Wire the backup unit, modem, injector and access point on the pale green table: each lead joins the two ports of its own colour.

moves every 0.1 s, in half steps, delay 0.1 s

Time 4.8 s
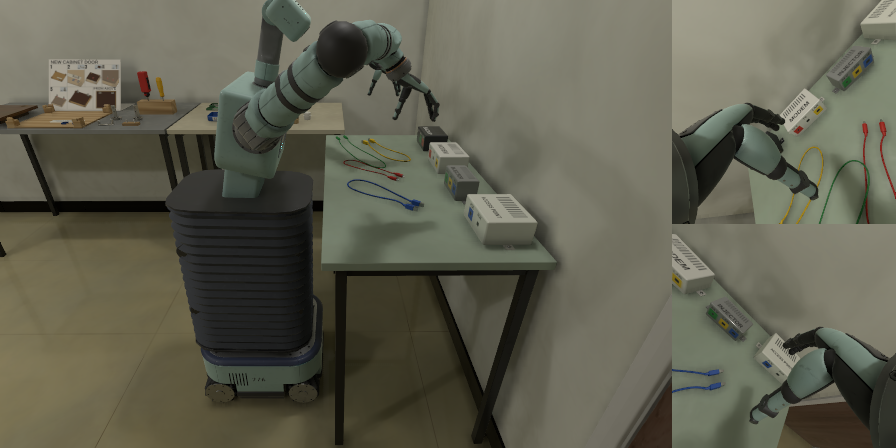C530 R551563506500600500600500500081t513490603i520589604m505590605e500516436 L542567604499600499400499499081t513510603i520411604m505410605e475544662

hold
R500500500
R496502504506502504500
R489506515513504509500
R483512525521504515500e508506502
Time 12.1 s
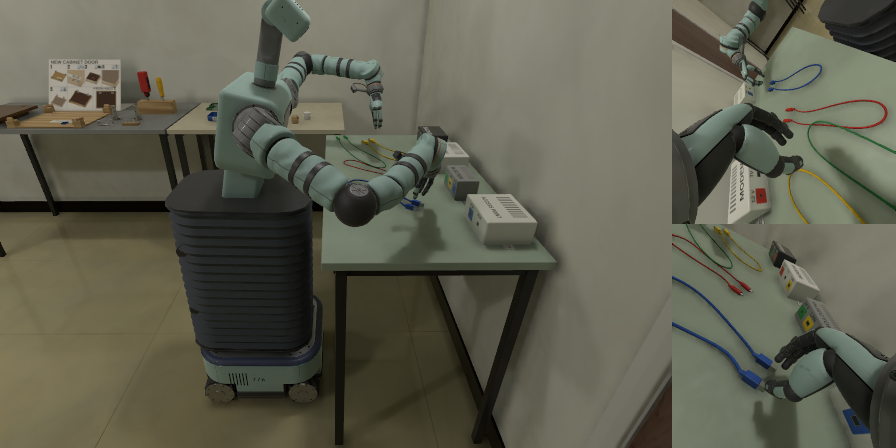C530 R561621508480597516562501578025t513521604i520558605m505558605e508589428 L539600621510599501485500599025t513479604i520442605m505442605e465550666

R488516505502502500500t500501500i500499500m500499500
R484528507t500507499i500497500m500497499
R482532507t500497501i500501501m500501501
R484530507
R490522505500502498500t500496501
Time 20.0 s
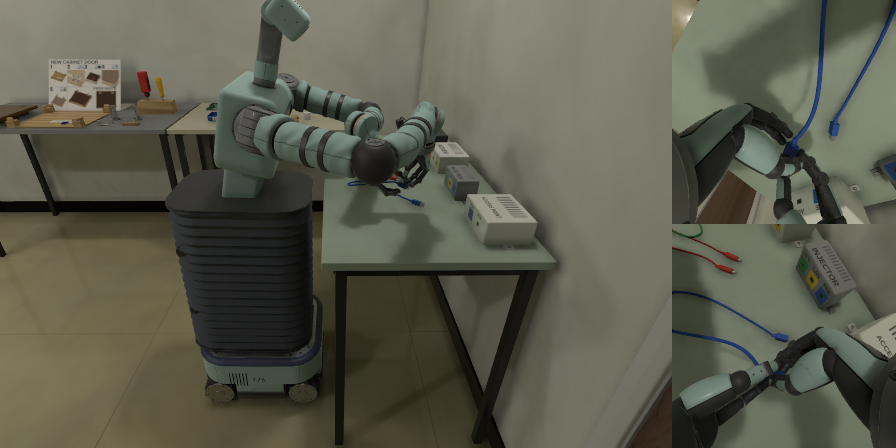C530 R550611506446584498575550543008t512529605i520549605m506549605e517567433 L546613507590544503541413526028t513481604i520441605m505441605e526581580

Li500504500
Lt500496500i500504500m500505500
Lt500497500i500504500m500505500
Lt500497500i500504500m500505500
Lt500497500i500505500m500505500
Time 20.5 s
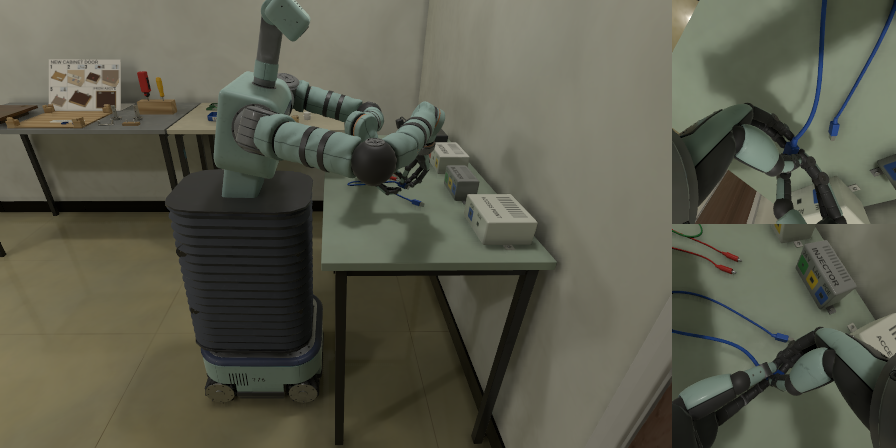C530 R550611506446584498575550543008t512529605i520549605m506549605e517567433 L546613507590544503541413526018t513477604i520446605m505447605e526581580

Lt500497500i500505500m500505500
Lt500497500i500500499m500499500
Li500502499m500502499
Lt501491497i499504498m500504497
Lt501486495i499508498m499508496
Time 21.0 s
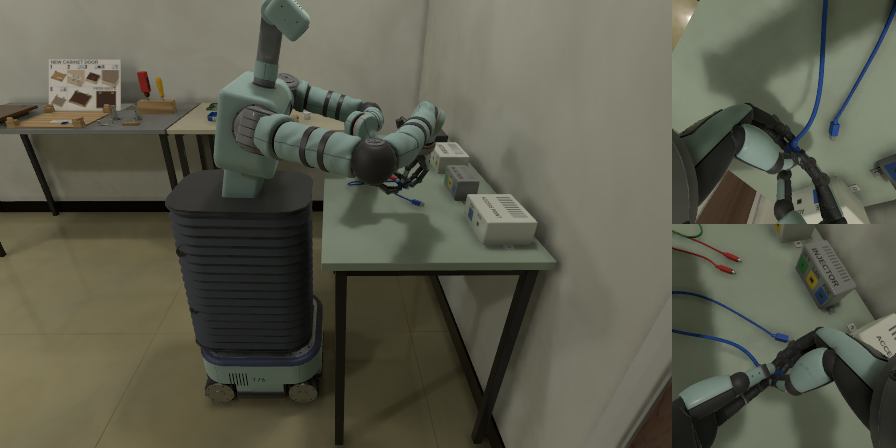C530 R550611506446584498575550543008t512529605i520549605m506549606e517567433 L546613507590544503541413526013t513474604i520448605m505449606e526581580

Lt501486495m499508496
Li499508498m499508497
hold
Li498508497
hold
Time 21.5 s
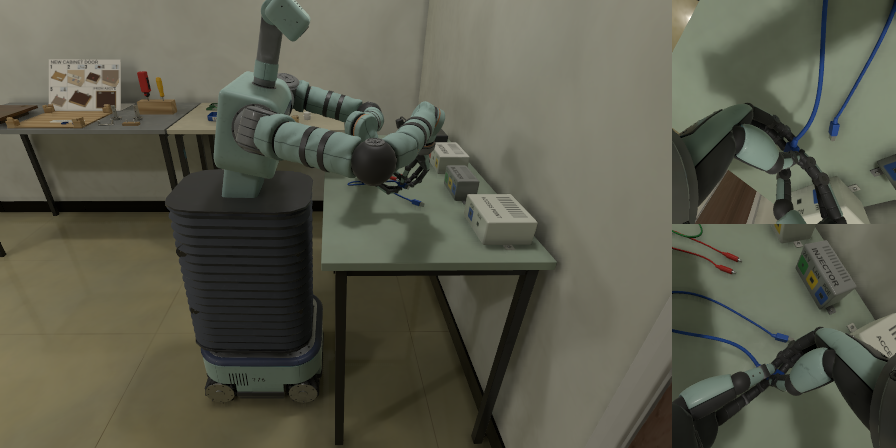C530 R550611506446584498575550543008t512529605i520548605m506549606e517567433 L546613507590544503541413526011t513473604i520449605m505451605e526581580

Rt502513496i499494498m499494498
Rt501505499i500498499m500498499
Rt500499500i500501500m500501500
Rt500499500i500501500m500501500
Rt500498500i500502500m500502500
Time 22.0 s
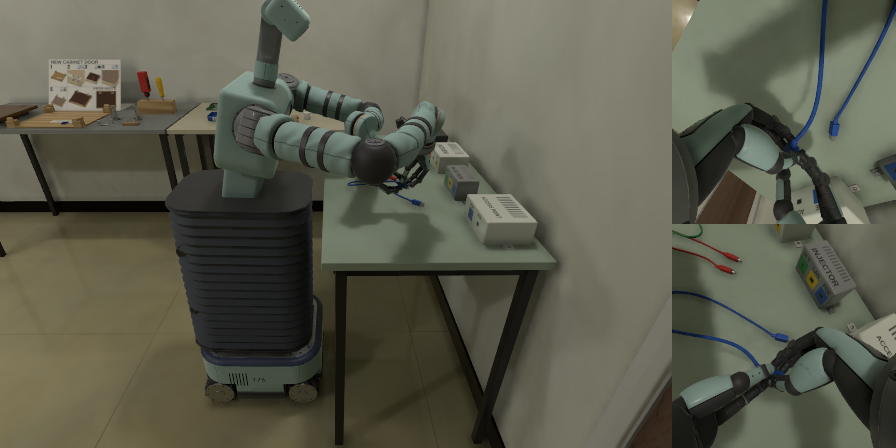C530 R550611506446584498575550543010t512527605i520550606m506550606e517567433 L546613507590544503541413526010t513473604i520449605m505451605e526581580

Rt500498500i500503500m500503500
Rt500495500i500506500m500506500
Rt500493500i500508500m500507500
Rt501495500
hold
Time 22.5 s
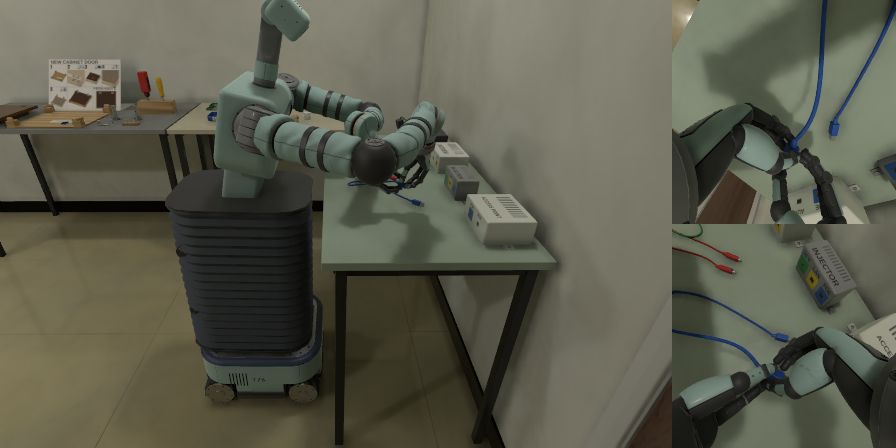C530 R550611506445584498575550543023t512521605i520556606m506557606e517567433 L546613507590544503541413526011t513473604i519450605m505451605e526581580

hold
hold
R498494502
R504488502
R510478501e507500510
R518464501
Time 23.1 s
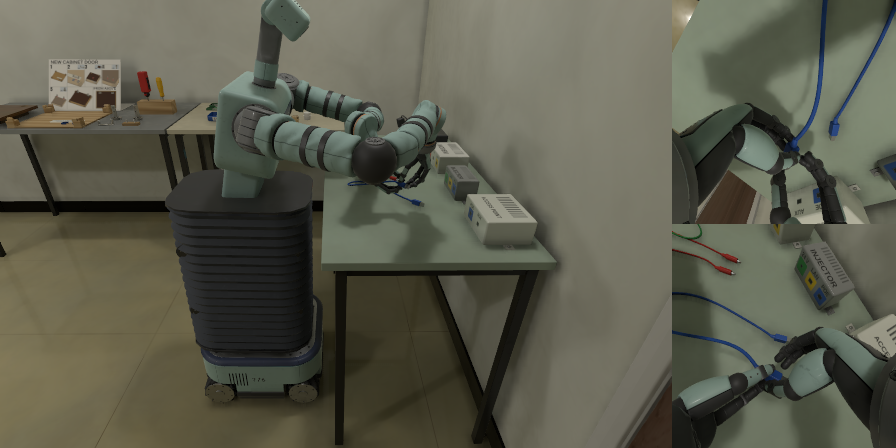C530 R551609506445584498575550543026t513520605i520559606m506559606e517567434 L546613507590544503541413526011t513473604i519450605m505451605e526581580

R524452495500496498500 L498496500498498502500
R513456473499484490500 L502496496496494504500
R495468450501472482500 L510496491494490508500
R478480421503460476500 L519494481489480515500t500486496i499507498m500507497e495510482
R464488400504448472500 L528492470481468521500
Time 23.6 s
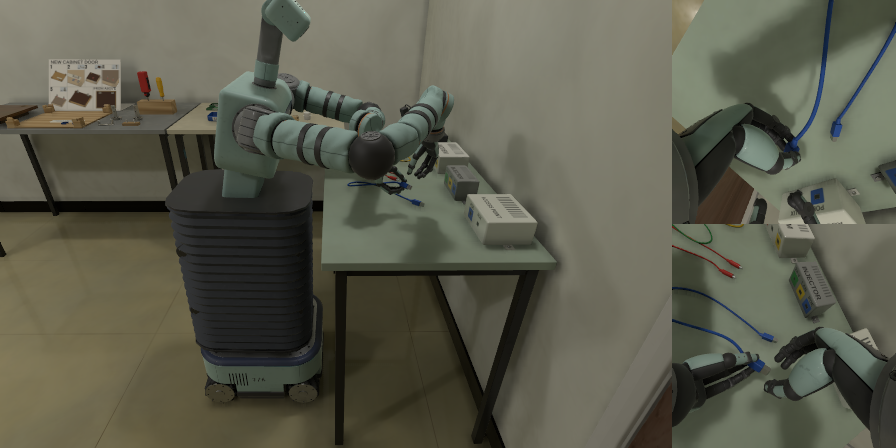C530 R554600497455589491572542555026t513520605i520559606m506559606e516563431 L548613506587548507544416532011t513473604i519450605m505451605e526580578

R460494388508444469500 L532492464475462523500
R460494386510444467500 L536490464469460524500
R458494386512446469500 L538490466465460522500
R458494388514448471500e380496439 L538492468463460520500
R460494392517452473500e385486454 L538492468459460518500
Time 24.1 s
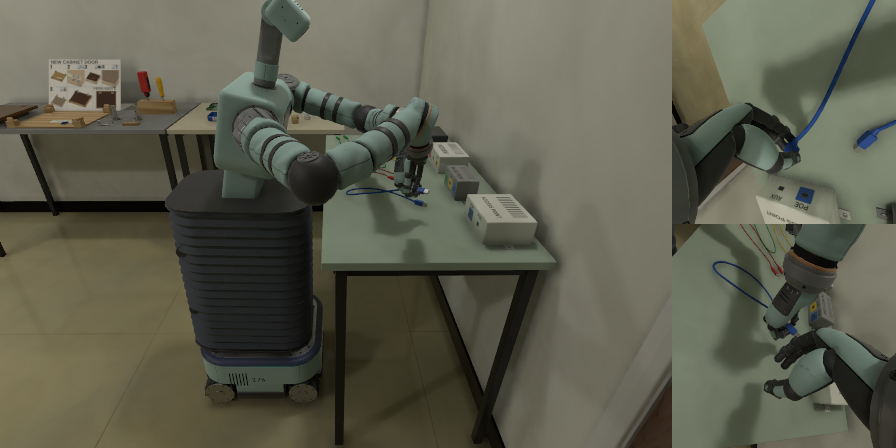C530 R544599466491599487543516589026t513520605i520559606m506559606e488565407 L557612496568571521542440568011t512473604i519450605m505451605e524581570

R464496402517456477500e404474471 L540492470455460515500
R476496429513468485500e441478487 L538494470453458511500
R486496457508482492500 L538494470450458509500
R491498480502490496500 L541502474452462505500
L543512478458468502500
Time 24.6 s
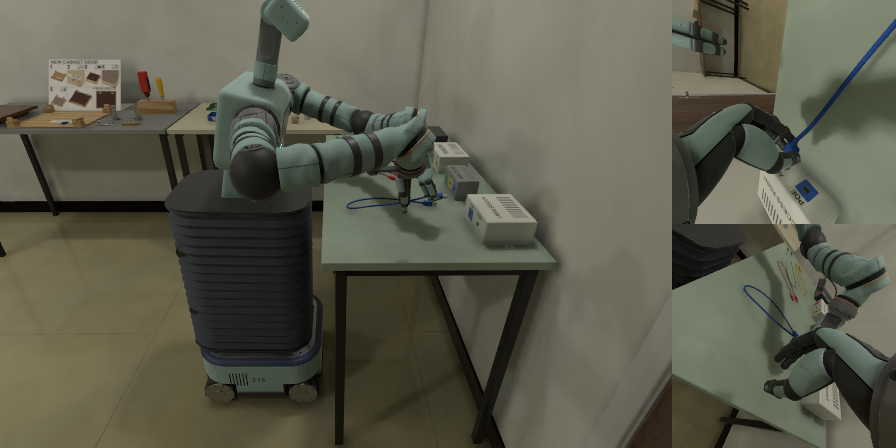C530 R539599447510600499516500599026t513520605i520559606m506559606e466560400 L568612486551586510514480597011t512473604i519450605m505451605e522585568

R496496500 L541524484470476500500
L536532492482486497500
L524528497
L512516501
L504506504498500498500
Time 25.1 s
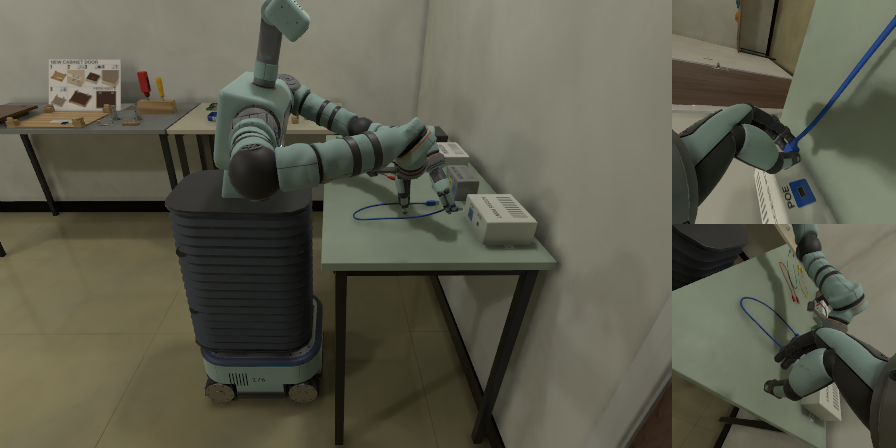C530 R539599446510600498515500599026t513520605i520559606m506559606e465559400 L578620482549587501499499600011t512473604i519450605m505451605e520590567

hold
L498496502
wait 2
L500498504
L505502510
L511510515502500500500
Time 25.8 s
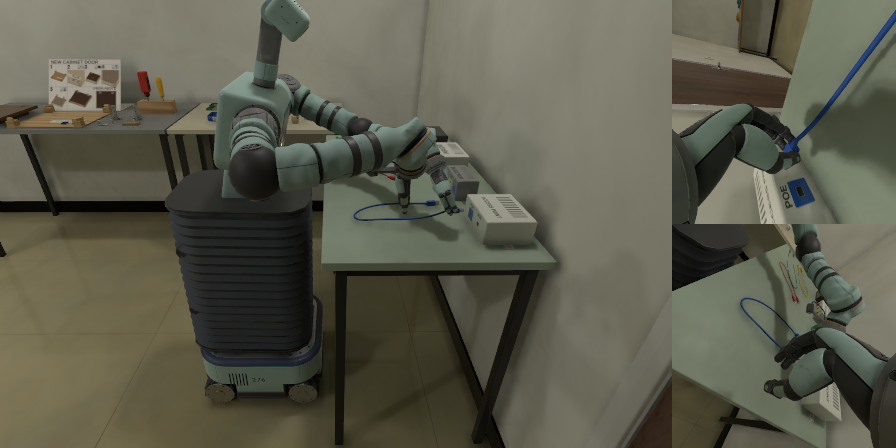C530 R539599446510600498515500599026t513520605i520559606m506559606e465559400 L579621483550587500499500600011t512473604i519450605m505451605e520591567

L517516519
L519518521
L519516523
L515512517502500502500
L509506512
